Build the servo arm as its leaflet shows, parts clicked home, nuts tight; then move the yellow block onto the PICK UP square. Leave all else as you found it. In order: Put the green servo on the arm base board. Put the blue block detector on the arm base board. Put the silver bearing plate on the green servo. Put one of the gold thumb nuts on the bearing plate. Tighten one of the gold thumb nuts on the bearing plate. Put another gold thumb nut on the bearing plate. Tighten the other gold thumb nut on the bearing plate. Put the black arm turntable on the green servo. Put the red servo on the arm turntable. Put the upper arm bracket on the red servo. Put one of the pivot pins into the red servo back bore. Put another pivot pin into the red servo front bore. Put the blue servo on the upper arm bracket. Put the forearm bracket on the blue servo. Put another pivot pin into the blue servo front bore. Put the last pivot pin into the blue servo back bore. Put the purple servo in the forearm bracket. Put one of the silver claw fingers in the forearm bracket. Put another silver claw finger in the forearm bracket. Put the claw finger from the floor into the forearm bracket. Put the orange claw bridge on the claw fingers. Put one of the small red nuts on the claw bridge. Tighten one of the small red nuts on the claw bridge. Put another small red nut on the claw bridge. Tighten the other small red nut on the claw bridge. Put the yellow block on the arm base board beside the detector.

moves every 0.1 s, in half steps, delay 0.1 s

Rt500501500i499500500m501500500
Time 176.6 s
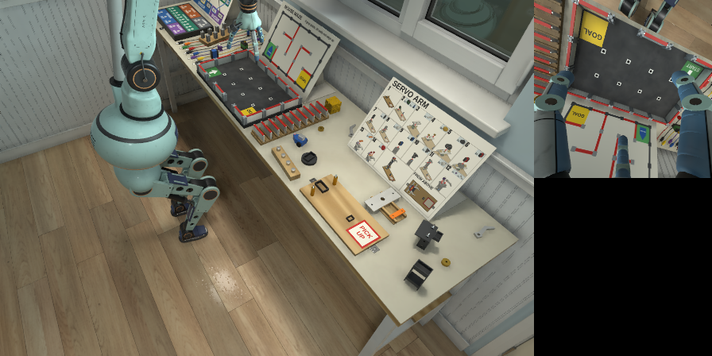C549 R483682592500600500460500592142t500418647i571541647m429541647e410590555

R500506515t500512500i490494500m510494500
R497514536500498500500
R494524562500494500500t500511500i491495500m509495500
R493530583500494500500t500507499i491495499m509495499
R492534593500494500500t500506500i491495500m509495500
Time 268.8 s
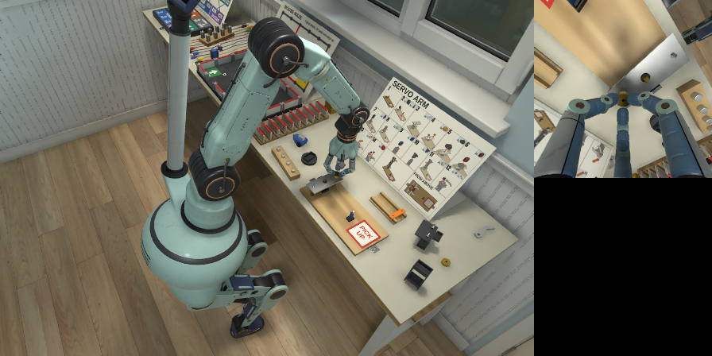C549 R562720460499600499426500567016t500484647i514508646m486508647e505597437

hold
R500502500
R500508500
R500512500500508500500
R500510500500550500500
R500506500500594500500
R500506500500616500500i499500501
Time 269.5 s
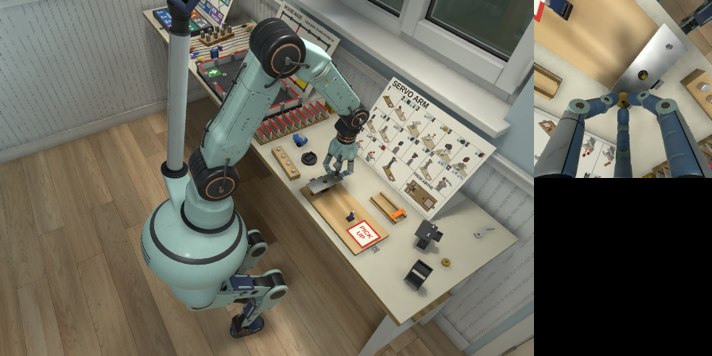C549 R562721460499600499437500578016t500484647i515507646m487508646e505597437

R500506500500620500500t500500499m499500501
R499506498500618500500i498501501
R499506498501620502500
R500506500501620502500t500501500i498502501
R500506500498622501500m499500501
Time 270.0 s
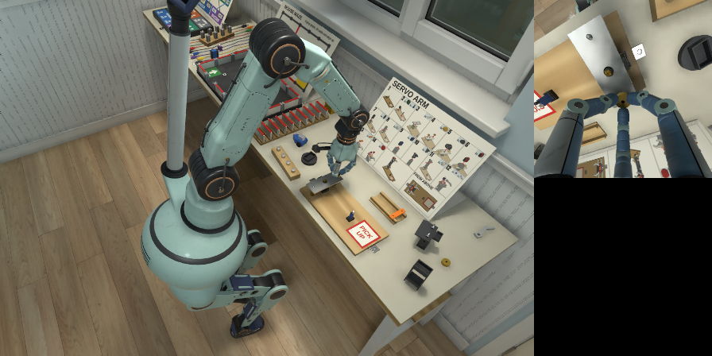C549 R562721460499600501551500586016t500484646i514506647m487508646e505597437

R500506500498620501500i498503500
R500506500500618500500m498500502
R500506500500620500500
R500506500500620500500i499503501
R498506501500620500500i499502500
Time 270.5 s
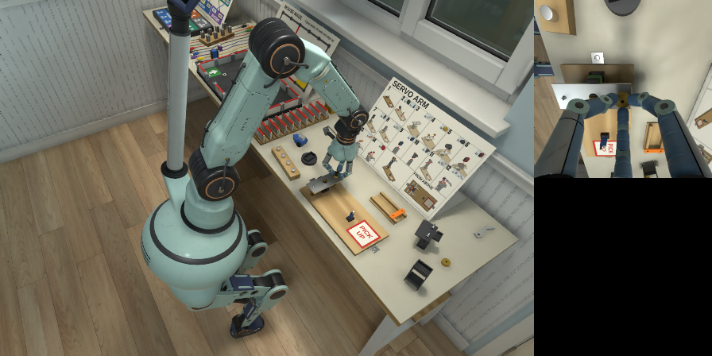C549 R562721460500600501600500503015t500484647i513508647m487508646e505597436

R498506501500620500500
R500506500500620500500
R501506502500620500500t500501500i500499500
R501506502500620500500
R501506502500620500500m497500502
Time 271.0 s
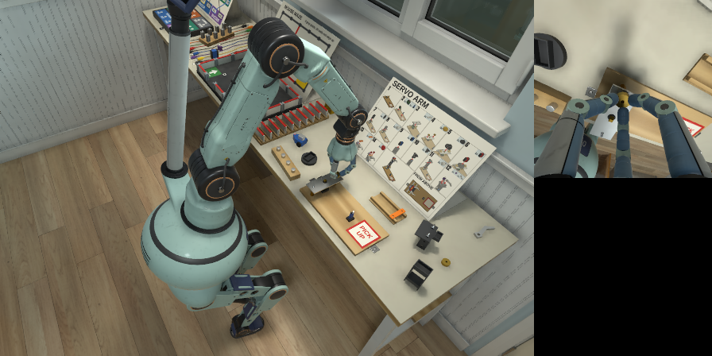C549 R562721460501600500536499407016t500484647i513510647m487508647e505597437

R501506502500620500500t500502499m497500501
R502506501500620500500i501498499
R502506499500620500500
R500504500499612498500m497499501
R500498500499570498500i501498500
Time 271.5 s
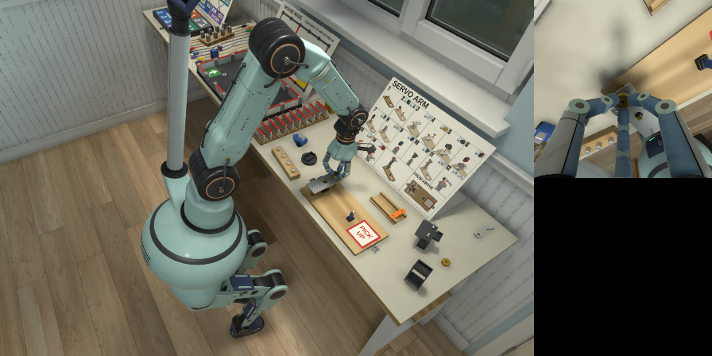C549 R562722460500600499441500419015t500485646i513509646m487509646e505597437

R500492500500518500500i500499500
R502492499500456500500t500500501
R500496500500406500500t500499500i499501500m501500499
R500500500500386500500m502500499
R500500500500382500500t500499500
